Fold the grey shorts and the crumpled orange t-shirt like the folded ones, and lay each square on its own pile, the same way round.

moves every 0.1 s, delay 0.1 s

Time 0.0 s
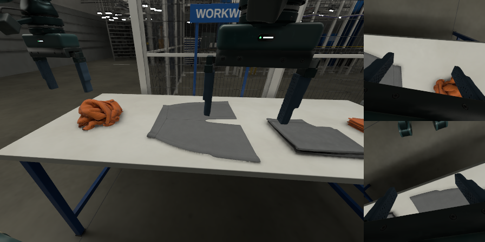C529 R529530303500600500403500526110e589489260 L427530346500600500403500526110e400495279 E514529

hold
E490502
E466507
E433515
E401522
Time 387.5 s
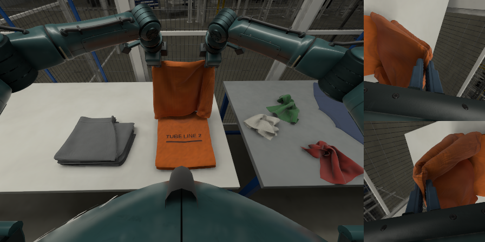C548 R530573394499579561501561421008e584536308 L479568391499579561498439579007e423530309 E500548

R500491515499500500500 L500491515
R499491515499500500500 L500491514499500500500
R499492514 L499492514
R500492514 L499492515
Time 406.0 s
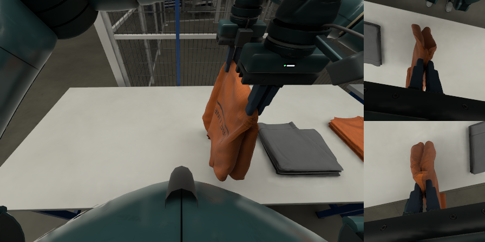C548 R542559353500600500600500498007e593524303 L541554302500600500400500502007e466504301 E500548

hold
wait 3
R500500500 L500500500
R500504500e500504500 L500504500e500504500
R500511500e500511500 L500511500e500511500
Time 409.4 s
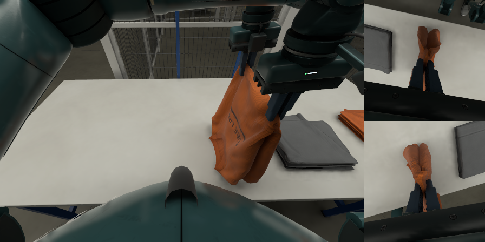C548 R554561351514599499599486498007e598519298 L552556300514599500401514502007e470507301 E500548

R497508499500500496500e495493501 L497509499499500496500
R491511499500500498500e493497503 L491511499500500498500
R486513499500500498500 L486513499500500498500
R483515499500500498500 L483515499
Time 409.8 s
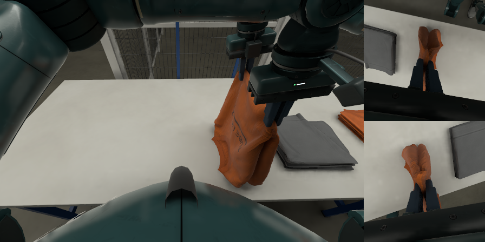C548 R554565350520598499598480498007e596517299 L552560299520598500402520502006e466509303 E500548

R482515500 L482515500500500498500
R483515500500500499500 L483515500
R482515499 L483515499
R482515499 L482514499
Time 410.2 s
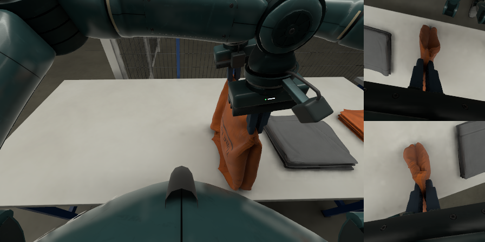C548 R546571350522597499597478498007e591519302 L544566299523597500403523502006e457512306 E500548

R482514500 L481514499
R481515500 L480515500
R480516499 L481515500
R480516499 L481516499
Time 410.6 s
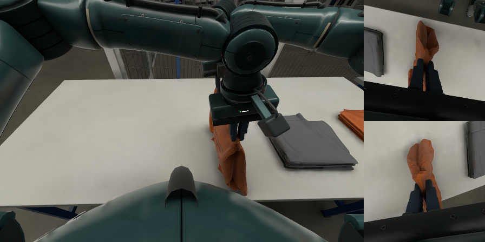C548 R538578350523597499597477498007e586523305 L536573299523597500403523502006e449514308 E500548

R481517500e485505506 L480517499e482505501
R481518500500500501500 L481518500499500501500e484504501
R481519499 L481519499
R481520499500500501500 L481520499500500501500
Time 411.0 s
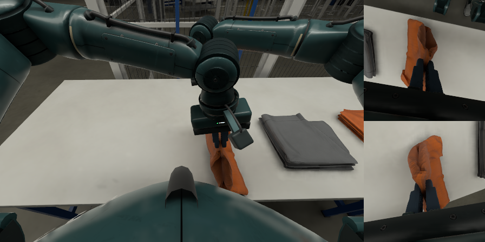C548 R529586350522598499597478498007e579526308 L527581299522598499403522502006e442517309 E500548

R481519500500500501500 L481520499
R481520499 L481519499500500501500
R481520499500500501500 L481520499
R481520499 L481520499
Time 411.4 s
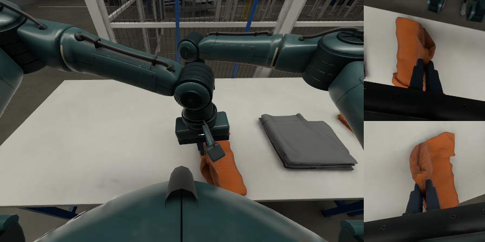C548 R521595349521598499598479498007e572531310 L519590298521598499402521502006e435521310 E500548

R481520500501500501500 L481519500500500501500
R481520499 L482519500
R482519499500500501500 L482519499500500501500
R482518500500500502500 L482519499500500502500
